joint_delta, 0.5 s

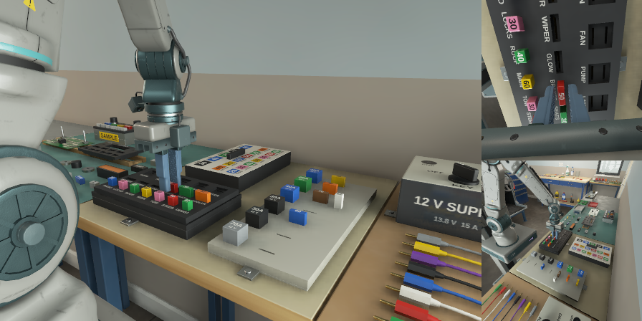R joints -11 14 15 128 -6 39 120, 399 152 54, 0 -1 -100, 100 1 0, 18. Torso joints 474. Base. Camera -12 -294 275, 79 54 -29, 57 -82 0

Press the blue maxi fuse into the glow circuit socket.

R526454497483524560452500 B500500500
